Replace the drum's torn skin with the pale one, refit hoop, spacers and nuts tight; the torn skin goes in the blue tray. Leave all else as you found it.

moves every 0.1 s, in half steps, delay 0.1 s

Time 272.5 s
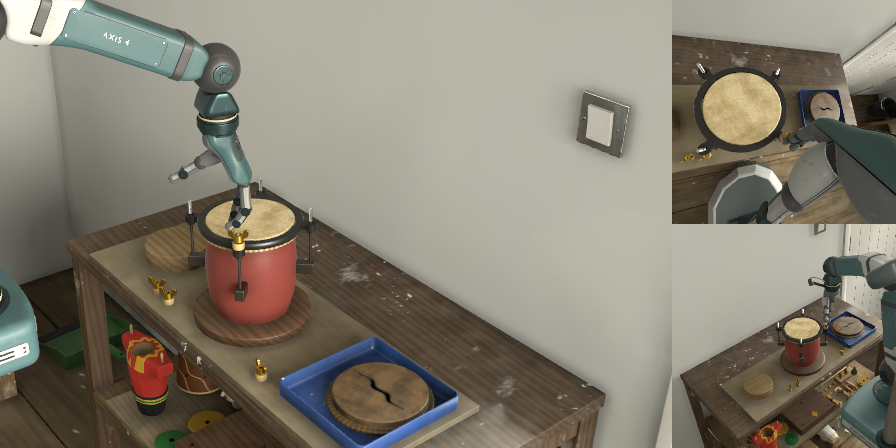C528 R450681608440580503580560497096t515488623i524606624m506606626e383593567

R506500468500386500500
R513500469498384501500
R519500472498386501500
R524500477500386500500
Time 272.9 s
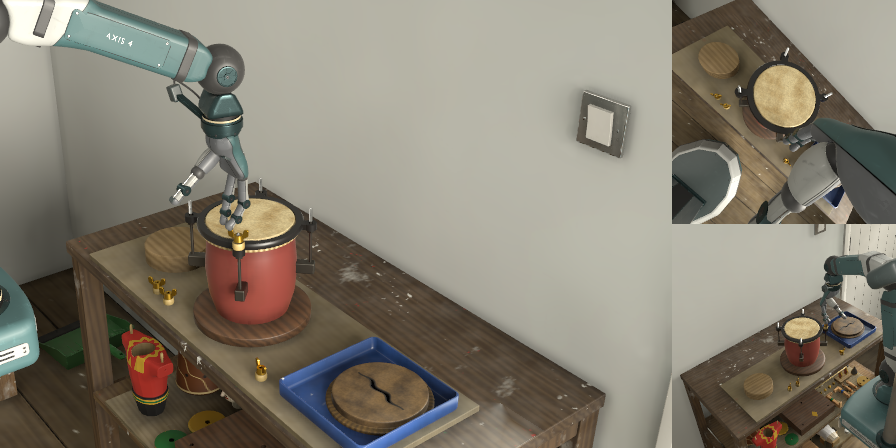C528 R452681599459580456555560558096t515488623i524606624m506606626e384593567

R528498484500386500500
R530500489500386500500
R534500496500386500500
R534500501500384500500
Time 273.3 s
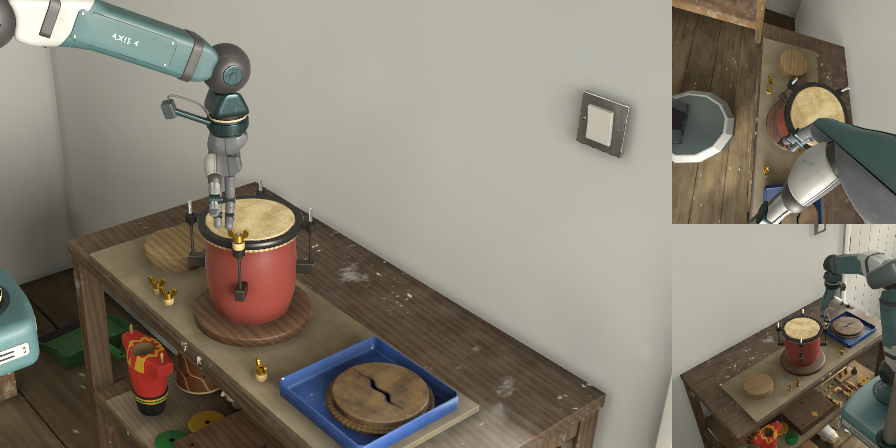C528 R459681594506580440492560580096t515488623i524606624m506606626e386594568

R530500510500386500500
R529500517500386500500
R525504523500386500500
R520510526500386500500
